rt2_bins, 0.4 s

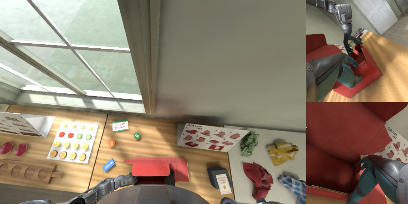R -27 -99 72, 3 1 -100, 97 -24 3, 96, tips 14 -9 123, 23 121 117, 2 104 125, -12 97 121. L -11 139 59, 22 -26 -94, -4 96 -28, 0, tips 19 -41 122, 29 -58 123, 6 -44 68, -10 -40 61. Base. Head 0 69. Camera 216 0 964, 36 0 -93, 0 -100 0

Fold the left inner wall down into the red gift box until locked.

0 128 128 128 128 128 128 11 128 128 128 128 128 128 128 128 128 128 128 128 127 127 120 132 128 130 255 128 134 133 127 123 130 128 128 126 128 127 126 128 128 128 128 128
